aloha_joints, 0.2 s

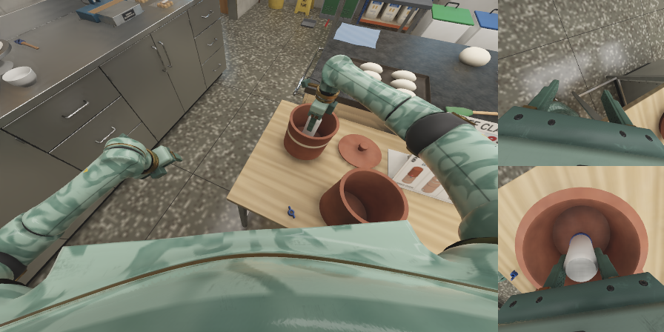R joints 64 34 -64 65 99 -107 9, 551 -294 153, -2 -1 -100, 78 -62 -1, 50. L joints 17 48 -36 126 60 -102 108, 403 257 146, 42 0 -91, 42 -89 19, 80. Torso joints 431. Base. Camera 103 -5 650, 48 -3 -88, -7 -100 0
[0.291, 0.842, -0.632, 2.192, 1.042, -1.774, 1.886, 0.73, 1.115, 0.593, -1.119, 1.136, 1.725, -1.870, 0.157, 0.45, 0.431, 0.000, 0.000, 0.000]

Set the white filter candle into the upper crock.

[0.291, 0.841, -0.632, 2.194, 1.041, -1.777, 1.888, 0.73, 1.111, 0.584, -1.123, 1.122, 1.715, -1.864, 0.151, 0.36, 0.431, 0.000, 0.000, 0.000]
